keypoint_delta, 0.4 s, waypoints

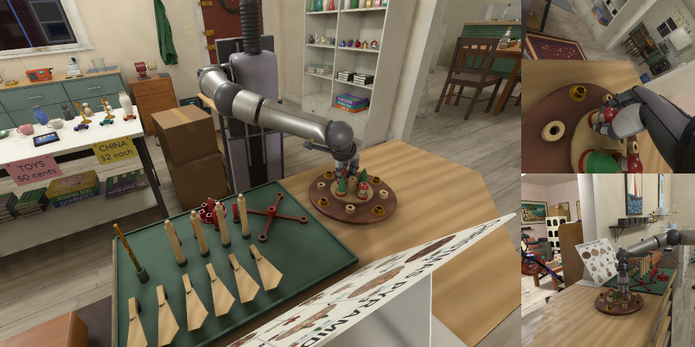R 221 432 630, -2 100 2, 68 0 73, 18, tips 12 22 105, 18 53 106, 3 53 105, -11 46 103. Base. Camera 485, -4 54 84, 100 7 0

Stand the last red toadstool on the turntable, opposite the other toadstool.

R500506500510499510491499490t501507499i499495499m500498499r500500500 B500500500
